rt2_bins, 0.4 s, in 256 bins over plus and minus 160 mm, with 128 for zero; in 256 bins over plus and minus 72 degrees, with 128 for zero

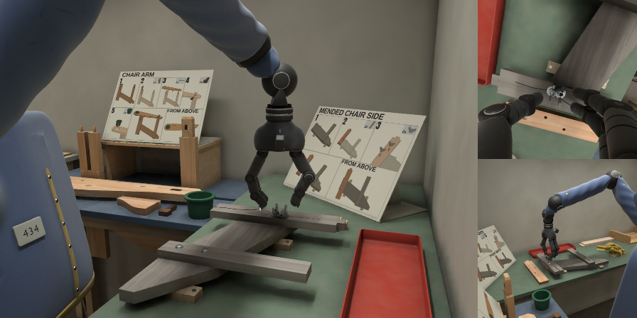R 639 149 899, 0 0 -100, -100 -1 0, 51, tips 0 -37 176, 15 36 178, -15 36 178. Base. Camera 676 -729 1175, -14 97 -21, 99 14 -1

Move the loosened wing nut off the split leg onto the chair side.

0 121 129 133 127 128 194 169 128 128 128 128 128 128 128 128 128 128 128 128
